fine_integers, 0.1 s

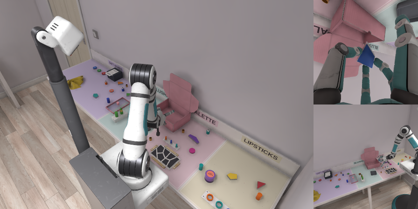R 519 308 200, 68 45 -58, -6 82 57, 36, tips 0 -26 146, 92 -30 144, 16 21 147, -15 21 147, -89 -29 145. Base. Camera -228 -461 1213, 52 56 -65, 72 -70 -2
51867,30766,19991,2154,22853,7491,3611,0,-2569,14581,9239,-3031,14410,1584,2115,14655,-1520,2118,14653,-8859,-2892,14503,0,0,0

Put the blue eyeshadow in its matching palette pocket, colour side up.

51845,30807,19994,2153,22851,7478,2083,0,-1623,14141,9226,-3038,14418,729,1287,14155,-731,1595,14319,-8916,-2914,14486,258,-3840,0
